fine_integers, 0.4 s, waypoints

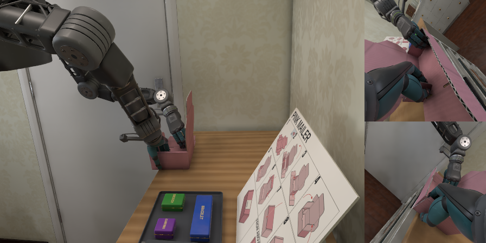R 434 -2 837, 12 3 -99, 11 99 4, 9, tips 15 37 122, 21 60 124, 4 61 123, -13 61 122. L 524 182 838, 42 1 -91, -5 100 -1, 0, tips 18 -43 122, 22 -55 123, 5 -53 124, -12 -53 120. Base. Camera 535 -976 1283, -1 96 -28, 100 -1 -7
43389,-170,83696,1703,30147,487,898,1548,3662,12207,2084,6047,12392,429,6072,12346,-1278,6076,12200,52369,18210,83834,-774,27042,0,0,1751,-4274,12208,2160,-5515,12307,471,-5330,12357,-1219,-5302,12001,0,0,0

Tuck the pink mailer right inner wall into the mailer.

43209,-282,83687,1704,30155,492,0,1838,6401,11049,1990,4279,11805,446,5013,12017,-1199,5482,11966,52065,18452,82192,-707,27128,199,0,1841,-6363,11199,1999,-4296,11885,481,-4909,12168,-1218,-5284,11992,11,1,1
